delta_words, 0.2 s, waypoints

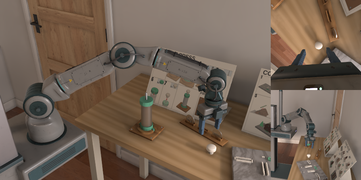R 279 762 952, -1 100 0, 90 1 43, 68. Base. Camera 887, -1 52 86, 100 3 0

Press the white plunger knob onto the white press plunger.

R right 16 down 30 near 9 ccw 5 B500500500
